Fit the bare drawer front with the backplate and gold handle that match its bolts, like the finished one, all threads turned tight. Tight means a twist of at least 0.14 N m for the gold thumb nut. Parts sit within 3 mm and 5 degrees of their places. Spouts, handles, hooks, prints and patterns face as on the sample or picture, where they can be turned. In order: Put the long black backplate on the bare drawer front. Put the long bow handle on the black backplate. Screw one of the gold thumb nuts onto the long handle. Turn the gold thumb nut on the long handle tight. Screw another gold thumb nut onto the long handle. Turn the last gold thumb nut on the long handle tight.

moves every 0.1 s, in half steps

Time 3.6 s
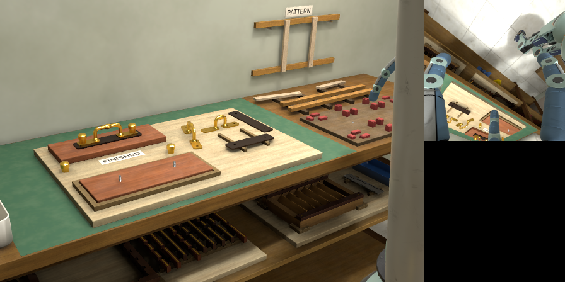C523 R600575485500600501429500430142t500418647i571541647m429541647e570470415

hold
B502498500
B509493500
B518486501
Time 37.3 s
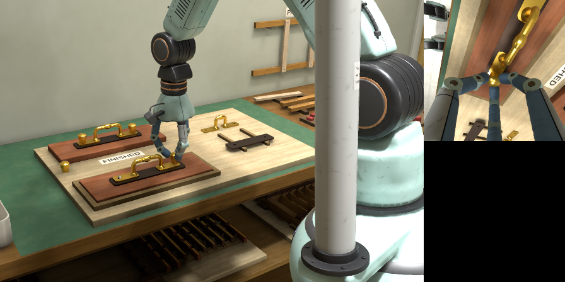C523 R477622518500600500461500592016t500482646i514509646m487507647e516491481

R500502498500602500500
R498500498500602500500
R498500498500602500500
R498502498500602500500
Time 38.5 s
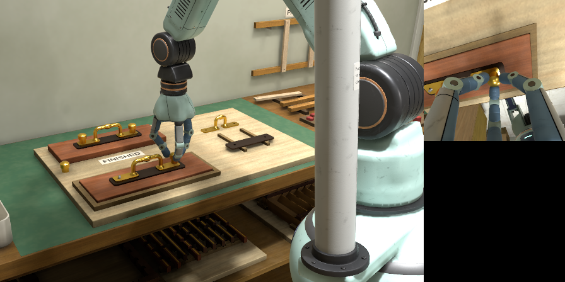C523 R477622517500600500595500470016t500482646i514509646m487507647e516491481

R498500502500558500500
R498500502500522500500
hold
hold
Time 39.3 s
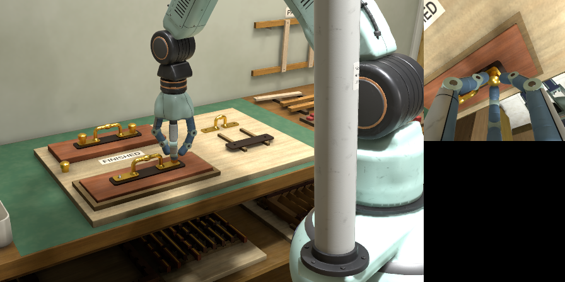C523 R477621517500600500587500451018t500481646i514509647m486508647e516490480

R500496500500392502500i503501500m498501500
R500500500500390502500t500499500i503501500m496502500
R500500500500388500500m496502500
R500500500500390500500t500501500
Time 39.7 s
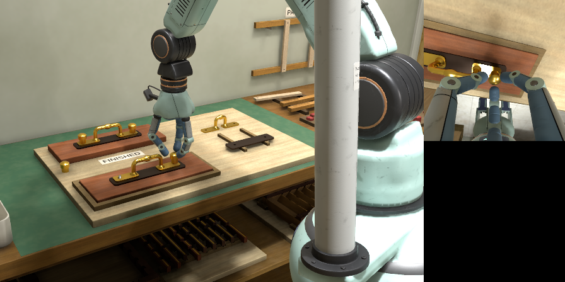C523 R477620517500600500593500538023t500479646i517510646m484509647e516490480

R500500500498390500500
R500500500498388500500
R500500500500388500500
R500500500500390500500
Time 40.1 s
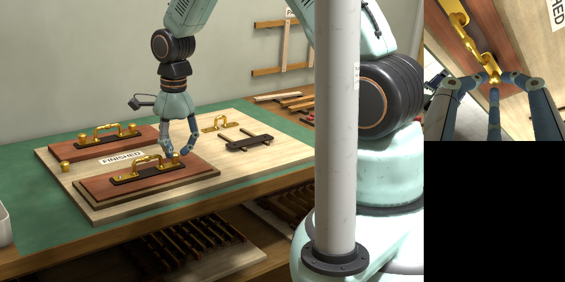C523 R477620517500600500535500594025t500480646i517510646m482510647e516490480

R500500500500388500500
R500500500500390500500
R500500500498388500500
R500500500498390500500
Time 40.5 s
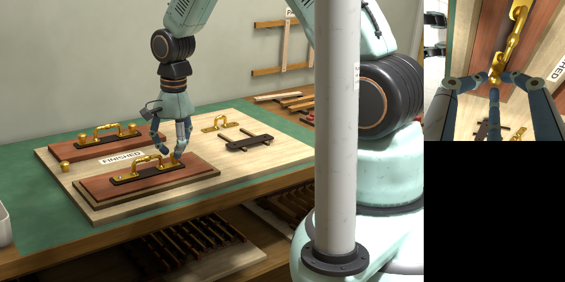C523 R477620517500600500453500589025t500480646i517510646m482510647e516490480

R500500500500390500500
R500500500500388500500
R500500500500388500500
R500500500500390500500
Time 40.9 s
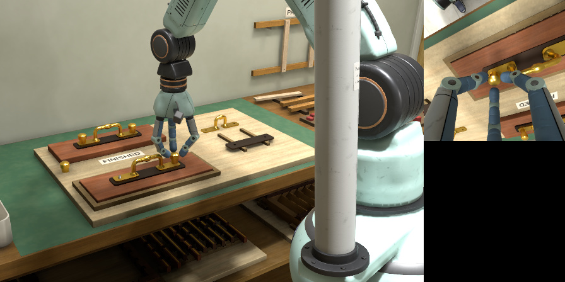C523 R477620517500600500403500525025t500480646i517510646m482510647e516490480

R500500500498390500500
R500500500498390500500
R500500500500388500500
R500500500500390500500
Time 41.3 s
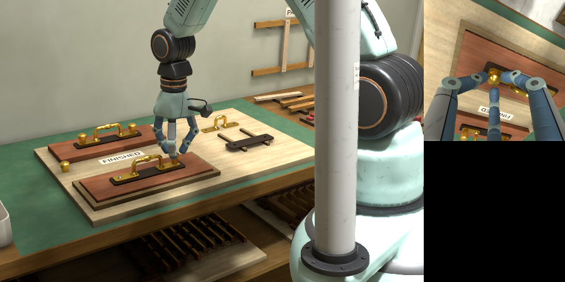C523 R477620517500600500411500455025t500480646i517510646m482510647e516490480

R500500500500388500500
R500500500500390500500
R500500500500388500500
R500500500498388500500
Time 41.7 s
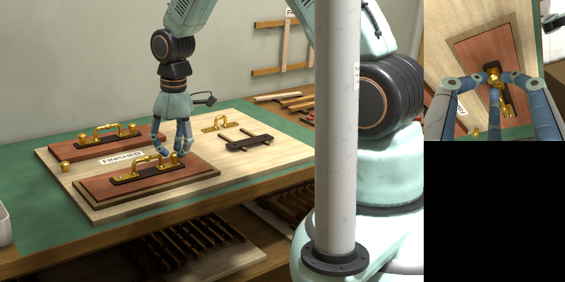C523 R477620517500600500483500401025t500480646i517510646m482510647e516490480

R500500500498390500500
R500502500500396502500
R500504500500424502500
R500504500500460500500
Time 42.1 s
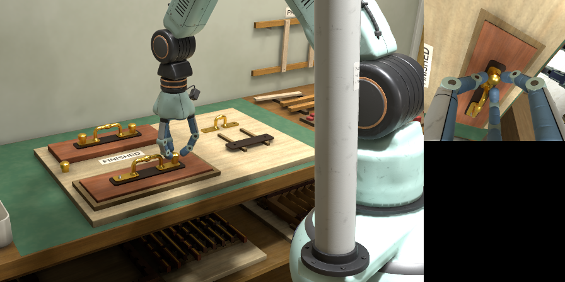C523 R477620517500600500553500415025t500480646i517510646m482510647e516490480

R500504500500484500500
hold
hold
hold
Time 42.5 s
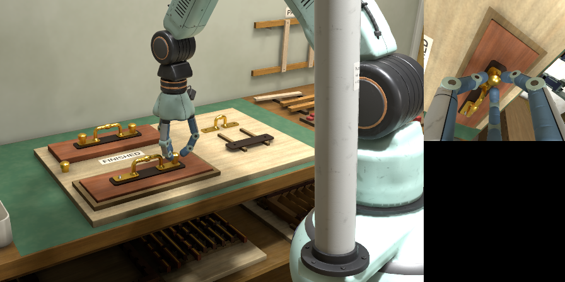C523 R477621517500600500559500419025t500480646i517510646m482510647e516491480

R500502500500512500500t500504500i496498500m505497499
R500504500500530500500
R500504500500562500500t500504500
R500502500500594498500t500499500i501500500m504498500
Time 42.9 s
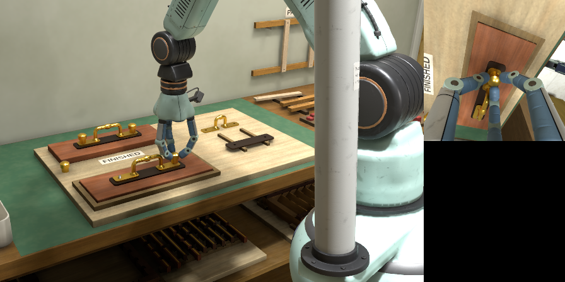C523 R476621518500600500528500404019t500482647i516509647m485509647e516491480

R502502500500608498500t500503499i496498498m503498498
R502502500500612500500t500506497i492496496m507496496
R500502500500612500500t500510496i488494494m510493494
R500502500500610500500i490494495
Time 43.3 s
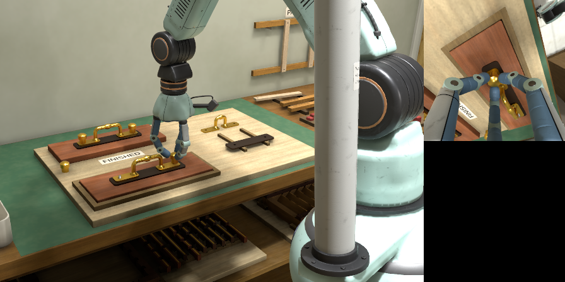C523 R476622518500600500449500414017t500483646i514508646m486508646e516491481

R500500500500610498500
R500500500500610498500
R500502498502612500500
R502500498502610500500
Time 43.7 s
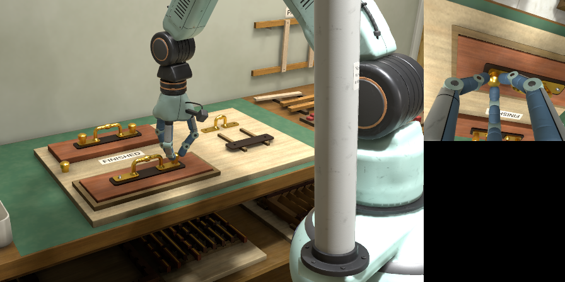C523 R476622518500600500402500480017t500483646i514508646m486508646e516491481

R502500498500612500500
R500502500500610500500
R500500500500610500500
R500500500500610500500
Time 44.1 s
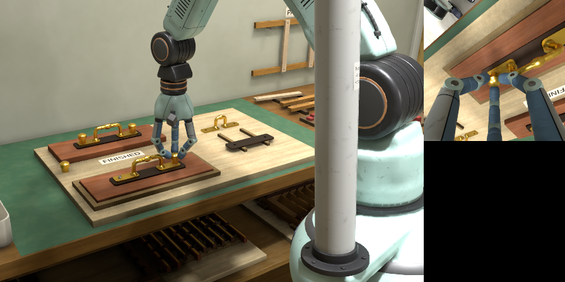C523 R477622518500600500419500558017t500483646i514508646m486508646e516491481

R500502500500612500500
R500500500500612500500
R500500500500610500500
R500500498500610500500m509492495
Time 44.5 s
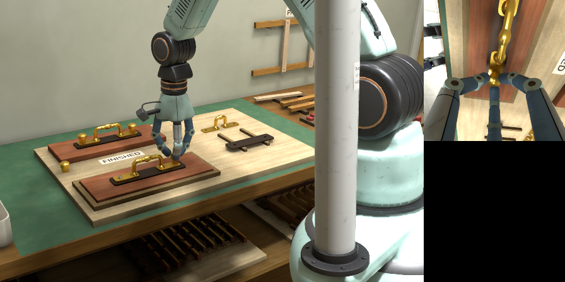C523 R477622518500600500488500599017t500483646i514508646m486509646e516491481

R500500498502612500500
R498500500502610500500
R498500500500610500500
R500500500500610500500
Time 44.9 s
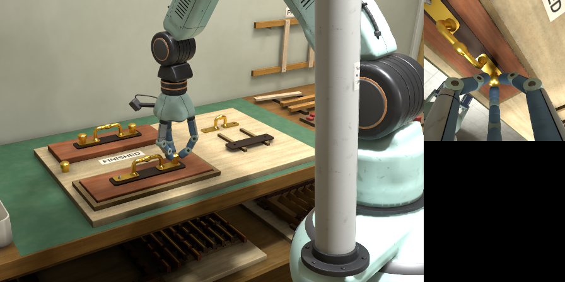C523 R477622518500600500565500576017t500483646i514509646m486508646e516491481

R500500500500612500500
R498500500500612500500
R498500500500610500500
R498500500502610500500
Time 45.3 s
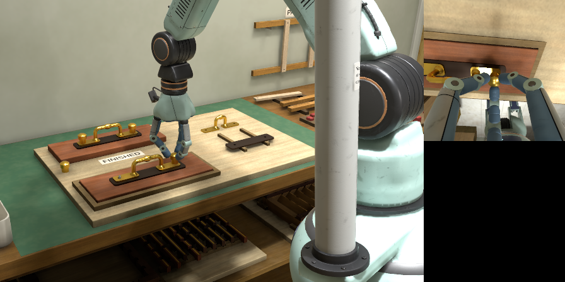C523 R477622517500600500600500503017t500483646i514509646m486508646e516491481

R498500500502612500500
R498500500500604500500
R498500500500564500500
R498500500500524500500
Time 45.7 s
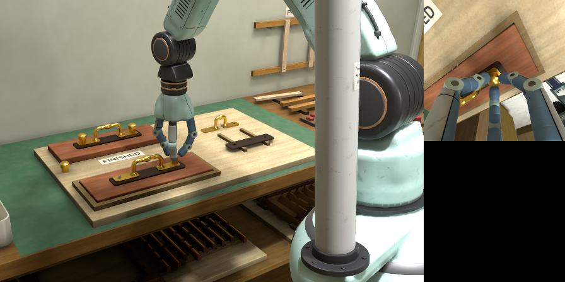C523 R477622517500600500584500446017t500483646i514509646m486508646e516491481

hold
hold
R500494500t500504498i496497498m505495497
R500490500500492500500t500499500i499500500m501500500
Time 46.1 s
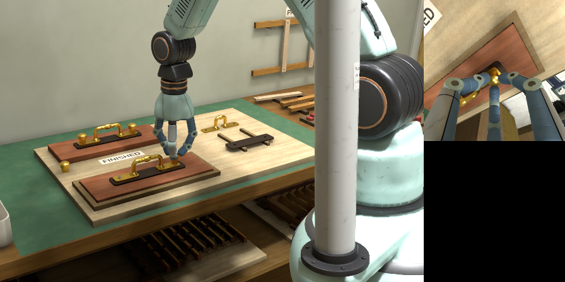C523 R477621517500600500584500446014t500485645i513508645m487507646e516491480

R500492500500454500500t500497500i502501500m498501500
R500498500500412500500m496504501
R498500500500392500500i504502501m495503501
R500500500500390500500t500498501i503501501
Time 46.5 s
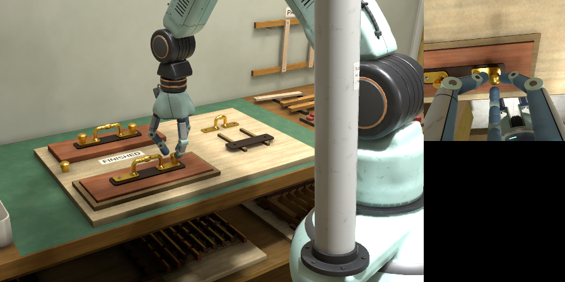C523 R476620517500600500600500508021t500480646i516509646m484510646e516490480

R500500500500390500500
R500500500498390500500
R500500500498390500500i501501500
R500500502500390500500
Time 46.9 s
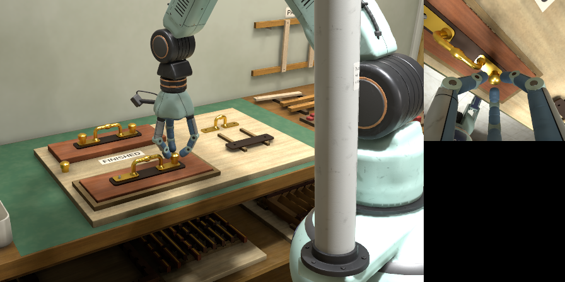C523 R477620517500600500562500579024t500479647i517510646m483510646e516490480

R500500500500390500500
R500500500498390500500
R500500500498390500500
R500500500500388502500
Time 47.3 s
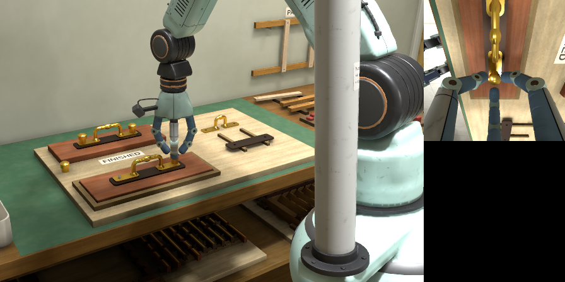C523 R477620517500600500484500599025t500479647i517510646m483510646e516490480

R500500500500388502500
R500500500500388500500
R500500500500388498500
R500500500498388500500
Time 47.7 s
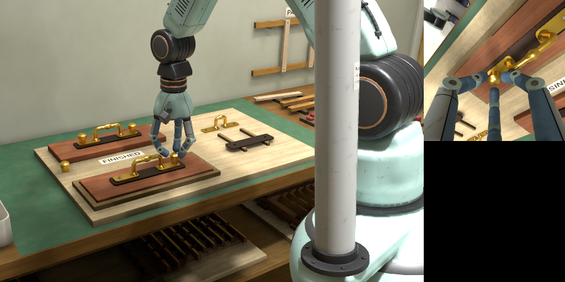C523 R477620517500600500416500555025t500479647i517510646m483510646e516490480

R500500500498388500500
R500500500500390500500
R500500500500390500500
R500500500500390500500
